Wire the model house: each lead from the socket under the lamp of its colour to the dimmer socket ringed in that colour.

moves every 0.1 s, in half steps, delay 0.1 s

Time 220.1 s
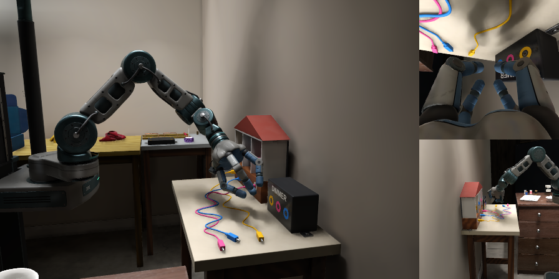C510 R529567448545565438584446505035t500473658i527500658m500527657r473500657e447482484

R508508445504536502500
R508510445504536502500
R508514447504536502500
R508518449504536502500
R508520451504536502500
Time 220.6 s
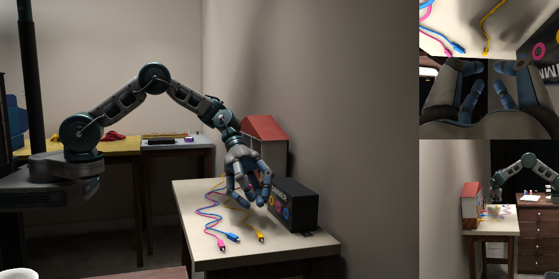C510 R531570433521568430582449475035t500473658i527500658m500527657r473500657e459491483

R507522459504530500500
R506522469502524500500
R502518480500516500500
R501516490500508500500
R500510494
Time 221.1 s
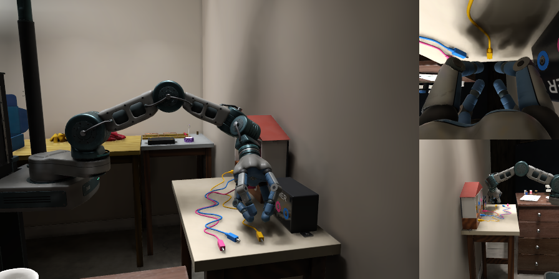C510 R531575425505570429574450456035t500473658i527500658m500527657r473500657e470504482

hold
R500500500500500500500
hold
hold
R502510498
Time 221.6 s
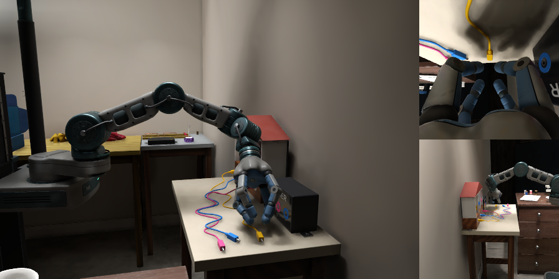C510 R531576425505570429574450455035t500473658i527500658m500527657r473500657e470505482

R502522496500498500500
R502526496
R500524498500498500500
R502518500
R500512502
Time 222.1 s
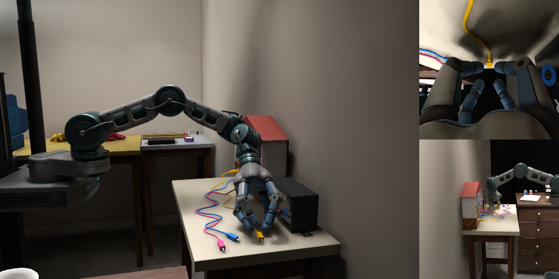C510 R532581424505570429575450456035t500473658i527500658m500527657r473500657e471507481

R500506500
hold
hold
hold
R502502500t500505500i494500500m500496500r504500500
R502506500
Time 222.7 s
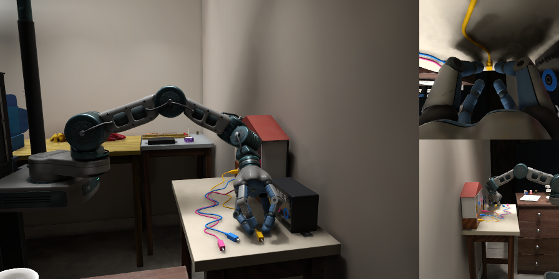C510 R532583424505570429575450456034t500473658i527500658m500527657r473500657e471507481

R500510500t500505500i494500500m500496500r504500500
R500510500t500505500i494500500m500496500r505500500
R500508500t500505500i494500500m500496500
R500506500t500500499i500500499m500496500r505500500
R500508500t500499499i501500499m500496500r505500500
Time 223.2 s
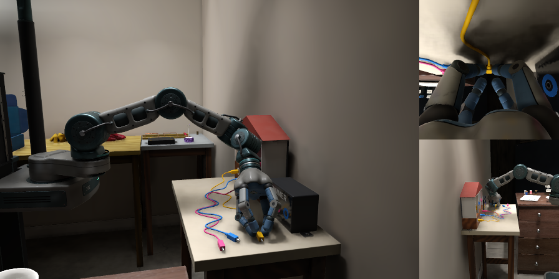C510 R532585424506570429575450456021t500480658i520500658m500520657r480500657e472509481

R500510498m500496500r505500500
Rm500496500r505500500
R500510500t500498501m500496500r505500500
Rm500496500r505500500
Rm500496500r505500500
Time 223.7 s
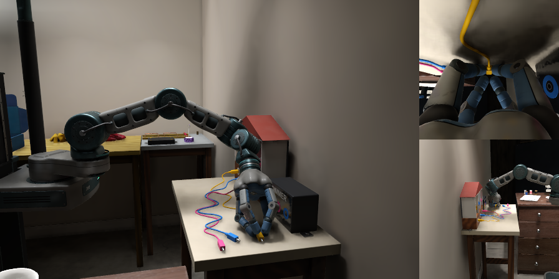C510 R532585424506570429574450456016t500480656i520500657m500515657r487500657e472509481

Rm500495500r505500500
Rm500495500r505500500
Rm500494500r505500500
R500508500m500493499
R498502500t500506497i488500495m500485491r516500491
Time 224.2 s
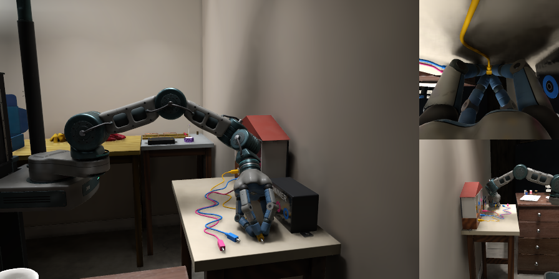C510 R532585424506570429574450456013t500480656i520500657m500512659r490500659e472509481

R496496500502498500500t500515492i475500486m500472480r529500479
R490484503500494500500t500523486i465500476m500463469r538500468
R486472505500490500500t500517491i474500484m500470478r530500477
R485466511498480500500t500512494i481500489m500477484r523500484
R485466515498468500500t500514493i478500487m500474482r526500481
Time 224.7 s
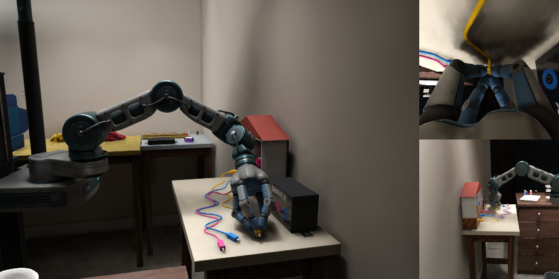C510 R530581425510570430577450461009t500482655i517500656m500510658r493500658e469503480

R486468521498462500500e438438481
R486474523498462498500t500517491i474500483m500470478r529500477
R490478525498462498500t500519490i471500481m500467475r532500474
R492480527500462500500t500521488i468500478m500464472r535500471
R492482525500462500500t500516492i475500484m500471479r529500479
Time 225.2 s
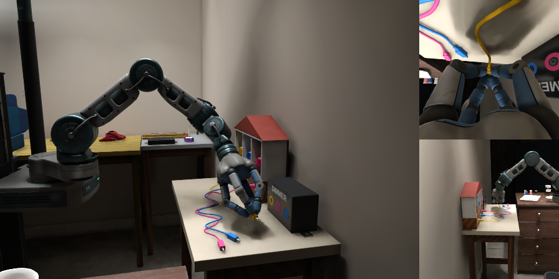C510 R527574431534568435585448490009t500482655i517500656m500510657r493500657e454488477

R492484525498462500500r529500478
R496486524498462498500t500515492i476500485m500472480r528500480
R498488526500462498500t500514493i478500487m500474482r526500482
R498488524500462498500
R498488524498462498500t500517491i474499484m500470478r529500478
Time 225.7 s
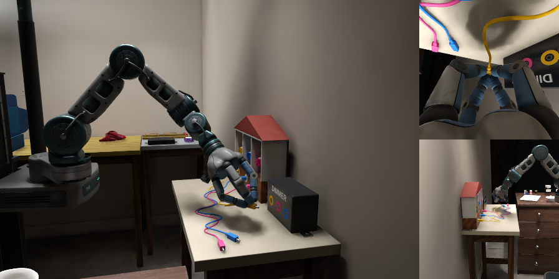C510 R527570438554567450583448520009t500481656i517500656m500510658r493500657e442479472

R498490526498462498500t500519490i471499481m500467475r532500475
R500492524500462500500t500521488i468499478m500464472r535500471
R502494524500460498500i468499478
R504494524500460498500i468499478
R504496526500462498500
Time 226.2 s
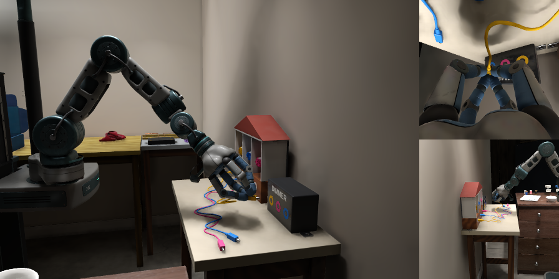C510 R527568445570566471570447548009t500482655i517500656m500510657r493500657e432475465

R506496526500462498500
R508498523500460498500
R510498521500460498500
R514502521500462498500
R518504521502462498500
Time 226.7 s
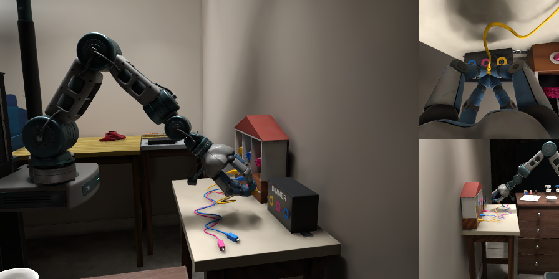C510 R529567453577564496548446569009t500482655i517500656m500510657r493500657e428474456

R519504517502466498500
R519506511502474498500
R519508511500482500500t500518490i471499481m500467475r532500475
R517508507500490500500t500513493i478499487m500474482r526500482
R510506503i478499487
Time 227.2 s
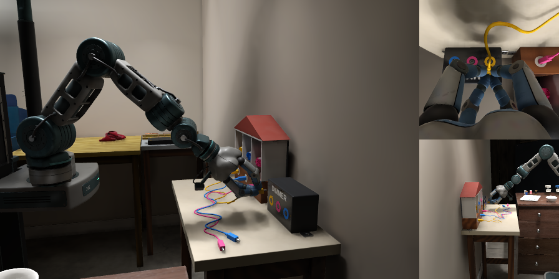C510 R534569457576563515530445578009t500482655i517500656m500510658r493500657e431478449

Rt500514493i478499487
Ri477499487
Ri477499487
Rt500512494i481499488m500476484r523500484
R500504500500498502500t500509496i485499492m500481488r518500488
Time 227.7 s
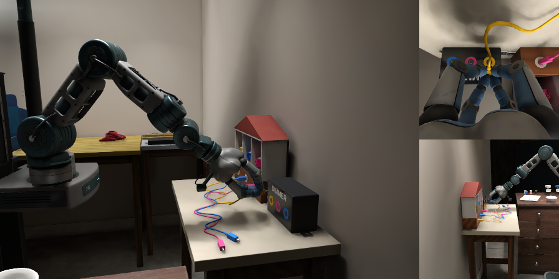C510 R535569457576563515530445578009t500481656i517500656m500510658r493500657e432480449

R500512500500498504500i485498492
R502520500498498506500i485498492
R504524502497496508500i485498492r519500488
R504522504497496510500i485498492
R506518502499498510500i485498492
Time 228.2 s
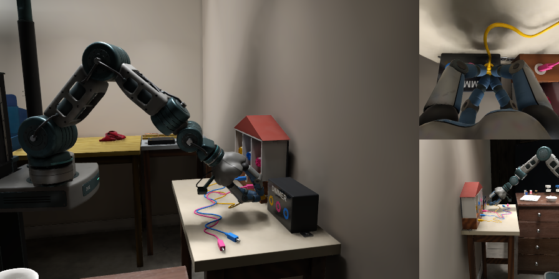C510 R535574457572567516530448580010t500481656i518500656m500510658r493500657e435481449

R506512502499498508500i485498492
R508510503i485498492
R508504501i485498492
R508502501i485498492
R510500501i485498492
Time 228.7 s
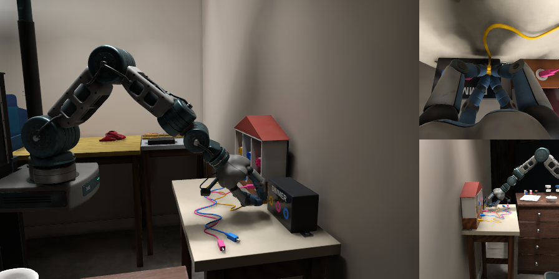C510 R537576458569570517532450580010t500481656i518500656m500510658r493500657e438483449

R510500503i485498492
R508500501i485498492
R508498503500500496500i485498492
R510498503501500492500i485498492
R510500505503500488500t500512494i481498489m500477485r523500485
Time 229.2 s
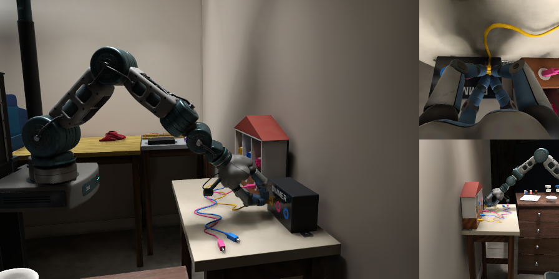C510 R539576458570569517531449580010t500481656i518500656m500510658r493500657e439484449

R510500505505500482500t500515492i477498486m500473481r526500481
R511500507504500478500t500517491i473498483m500470478r530500478
R515500507504500478500t500519489i470498480m500466474r533500474
R517500507504498480500t500521488i467498477m500464471r535500471
R517498509505498482500t500522487i466498476m500462469r537500469
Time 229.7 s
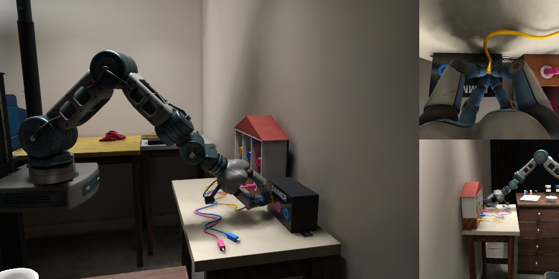C510 R540576458579558518524443579009t500482655i517500655m500510657r494500657e440486448

R523498510503500486500i466498476
R525498512501500490500t500522487r536500469
hold
hold
R519498509t500517491i473500483m500470478r529500478
R513498509t500506497i490500495m500489494r511500494
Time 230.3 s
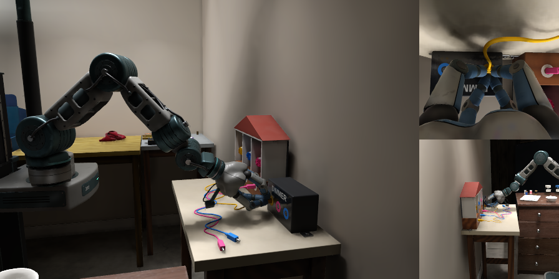C510 R540576458583553519520441578008t500482655i517500655m500510657r494500657e440488447

R509498507t500499500i501500500m500501500r499500500
R503498508t500497500i503500500m500503500r497500500
R494498506t500496500i504500500m500504499r496500499
R484496503t500491501i510500501m500514499r483500499
R474486496t500489502i510500502
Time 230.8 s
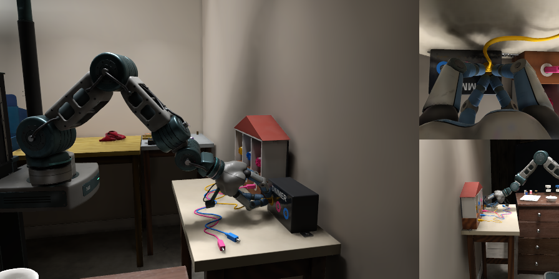C510 R540575459584551519519440578017t500477655i520500656m500514658r490500657e440488447

R469476490500502500500t500489501i504500501r486500500
R471476486500512502500t500498501e465474509
R475482484500522506500t500505500i499500500
R474486480501530508500t500507500
R472490474499536508500
